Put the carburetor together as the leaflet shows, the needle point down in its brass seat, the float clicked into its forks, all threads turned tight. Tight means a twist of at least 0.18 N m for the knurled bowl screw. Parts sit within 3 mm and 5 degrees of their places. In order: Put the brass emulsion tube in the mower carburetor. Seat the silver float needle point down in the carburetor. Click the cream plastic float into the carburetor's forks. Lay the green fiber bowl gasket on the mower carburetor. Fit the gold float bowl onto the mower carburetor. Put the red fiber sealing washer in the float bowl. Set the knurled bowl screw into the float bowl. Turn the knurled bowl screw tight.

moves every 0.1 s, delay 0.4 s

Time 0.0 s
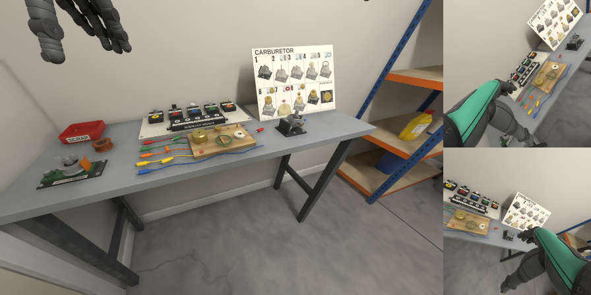C538 R549490310499600500506500600096t515488623i521606624m504606625r487607622l472604602e605493247 L460505308499600500494500400096t515512623i521394624m504394625r487393622l472396602e392501255 E504522

hold
R500497499 L500497499
R500491498e499497505 L500491498e502500508
R500483497501500500500e499492507 L500484497501500500500e503496511
R500477497e498485504 L500478497e503489508
R500474497e496482503 L499474497e505486507
R500473498e495480503 L499473499e506484507
R499476500e496479500 L500476501e505483504
R500479501e498480498 L500479501e504482501
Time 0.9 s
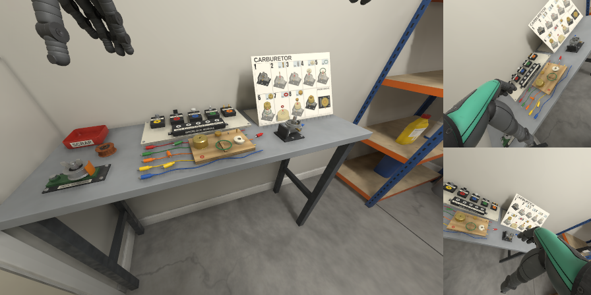C537 R549489311499600501506500600096t515488623i521606624m504606625r487607622l472604602e604495250 L460504309500600501494501400096t515512623i521394624m504394625r487393622l472396602e393505259 E504522

R500480501e498481498 L500481500e503483500
R500480500e498481498 L500480500e503484500
R500481500e498481498 L500480501e503484501
R500480501e498481498 L500480501e504484501
R500479501e497481498 L501481501e504484501
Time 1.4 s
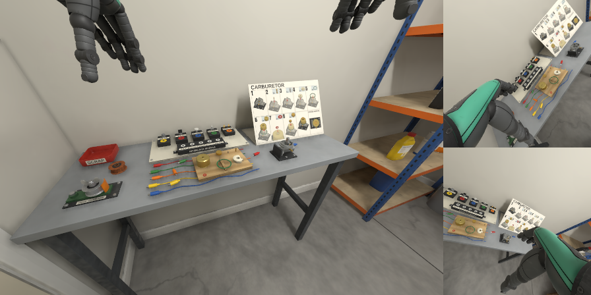C532 R550492318499600501506499600096t515488623i521606624m504606625r487607622l472604602e603501259 L461507317500600501493501400096t515512623i521394624m504394625r487393622l472396602e396513270 E504522

R500481501e497482499 L500482501e505485502
R500483501e498483499 L500482501e505487502
R500483502e498483499 L500483501e506488504
R501486502e499485500 L500487501499500501500e505490504
R500492502e501490501 L500492502e504495504
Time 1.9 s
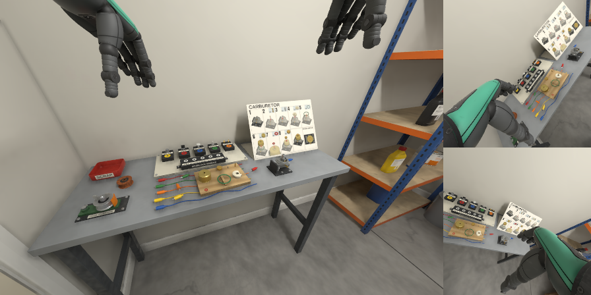C530 R550494324499600501506499600096t515488623i521606624m504606625r487607622l472604602e602503263 L461510323500600501493501400096t515512623i521394624m504394625r487393622l472396602e398517276 E504522

R500498501499500500500e500497501 L501498502e503502506
L500501501
hold
hold
hold
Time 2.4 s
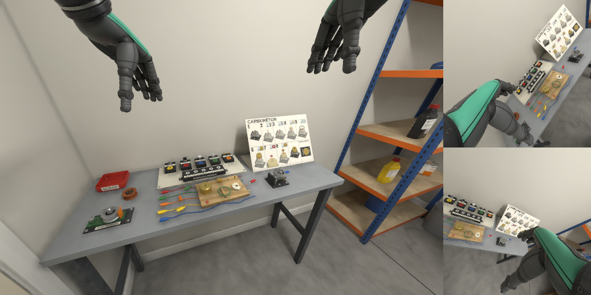C527 R550499330499600501506500600096t515488623i521606624m504606625r487607622l472604602e601507268 L461514329499600500493500400096t515512623i521394624m504394625r487393622l472396602e401523283 E504522

B501499500
B503494502
R501500501 B507486505
B512478507
B517471509
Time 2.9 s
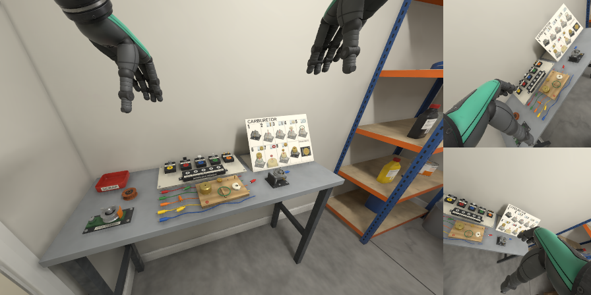C527 R550499330499600500506500600096t515488623i521606624m504606625r487607622l472604602e601508268 L461514329499600500493500400096t515512623i521394624m504394625r487393622l472396602e402524284 E504522

B521463512
B525457514
B528452516
B530448517
B532444519
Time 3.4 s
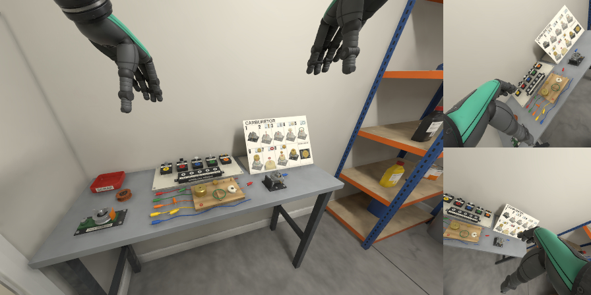C527 R550499331499600500506500600096t515488623i521606624m504606625r487607622l472604602e602508269 L461514329499600500493500400096t515512623i521394624m504394625r487393622l472396602e402524284 E504522

B534441520
B535439520
B535439520
B535440520
B534442519
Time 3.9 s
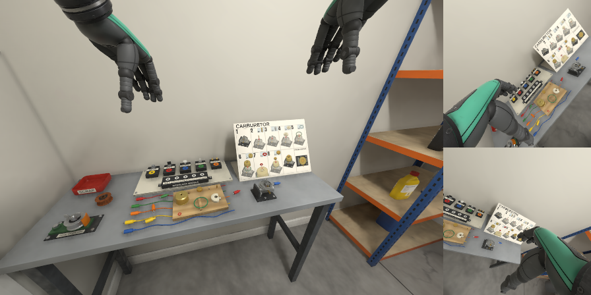C527 R550499331499600500506500600096t515488623i521606624m504606625r487607622l472604602e598508266 L461514329499600500493500400096t515512623i521394624m504394625r487393622l472396602e399524283 E504522

B532445518
B529449517
B526454515
B523459513
B520465511
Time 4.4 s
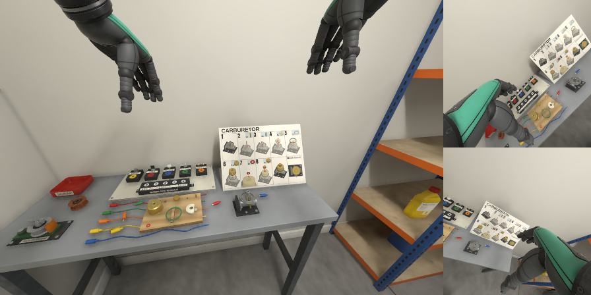C527 R550499331499600500506500600096t515488623i521606624m504606625r487607622l472604602e598507266 L461514329499600500493500400096t515512623i521394624m504394625r487393622l472396602e399524283 E504522

B516472509
B511481507
L497500498500500499500 B506489504
hold
hold
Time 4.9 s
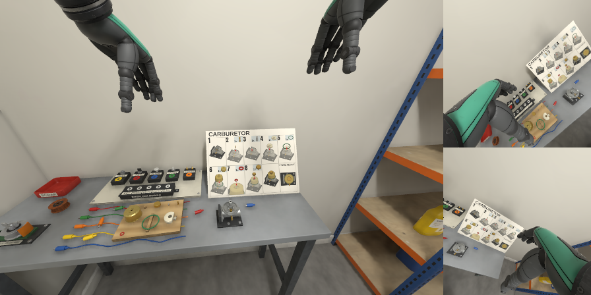C527 R550499331499600500506501600096t515488623i521606624m504606625r487607622l472604602e599507267 L461514329499600500493500400096t515512623i521394624m504394625r487393622l472396602e400524283 E504522

hold
hold
hold
hold
L500499500
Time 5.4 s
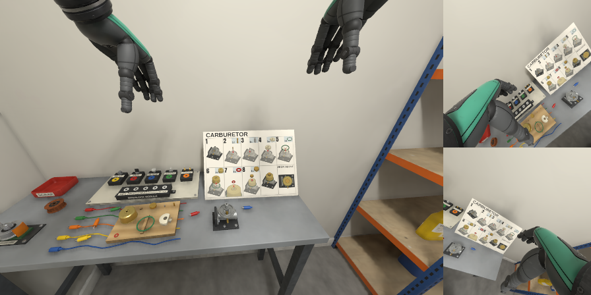C527 R550499331499600500506500600096t515488623i521606624m504606625r487607622l472604602e601508269 L461514329500600500493500400096t515512623i521394624m504394625r487393622l472396602e402524284 E504522

hold
hold
hold
E503504
E517523
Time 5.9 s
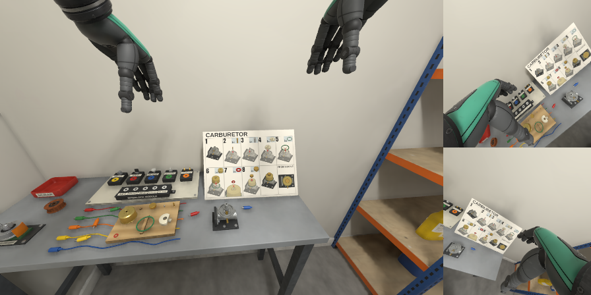C527 R550499331499600500506500600096t515488623i521606624m504606625r487607622l472604602e601507268 L461514329499600500493500400096t515512623i521394624m504394625r487393622l472396602e401524283 E504522

E538552
E556577
E562585
E551570
hold
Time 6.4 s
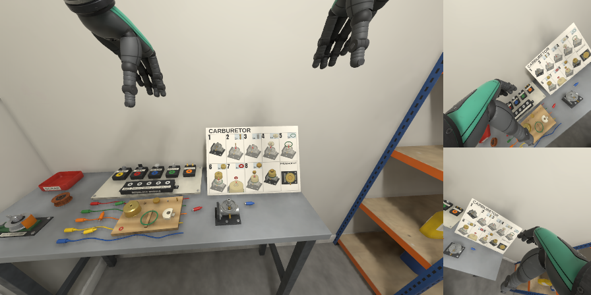C530 R554498329499600500510500600096t515488623i521606624m504606625r487607622l472604602e602506265 L465513330500600500490500401096t515512623i521394624m504394625r487393622l472396602e404523287 E506524

hold
hold
hold
hold
hold
